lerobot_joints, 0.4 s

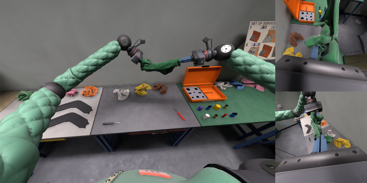R joints 36 77 -27 121 130 -46 -46, 663 -320 1316, 32 88 -35, 94 -34 0, 2. L joints 70 25 -60 104 100 -74 -30, 713 -129 1261, -16 -70 -69, -98 22 1, 18. Torso joints 819. Base. Head -5 44. Camera 145 -12 1581, 71 -6 -70, -9 -100 0
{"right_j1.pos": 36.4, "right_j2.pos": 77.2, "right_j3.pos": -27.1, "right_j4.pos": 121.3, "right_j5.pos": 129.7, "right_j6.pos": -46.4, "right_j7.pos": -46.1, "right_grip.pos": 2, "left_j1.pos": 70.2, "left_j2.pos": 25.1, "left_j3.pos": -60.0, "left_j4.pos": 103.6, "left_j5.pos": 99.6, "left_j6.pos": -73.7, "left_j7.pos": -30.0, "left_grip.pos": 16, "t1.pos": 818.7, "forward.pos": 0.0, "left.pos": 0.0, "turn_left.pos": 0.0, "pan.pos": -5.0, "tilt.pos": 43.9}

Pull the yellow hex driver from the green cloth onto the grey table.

{"right_j1.pos": 23.2, "right_j2.pos": 75.2, "right_j3.pos": -19.6, "right_j4.pos": 120.9, "right_j5.pos": 142.2, "right_j6.pos": -39.3, "right_j7.pos": -61.7, "right_grip.pos": 5, "left_j1.pos": 78.9, "left_j2.pos": 24.0, "left_j3.pos": -64.6, "left_j4.pos": 103.5, "left_j5.pos": 96.5, "left_j6.pos": -83.6, "left_j7.pos": -21.8, "left_grip.pos": 8, "t1.pos": 818.6, "forward.pos": 0.0, "left.pos": 0.0, "turn_left.pos": 0.0, "pan.pos": -5.0, "tilt.pos": 43.9}
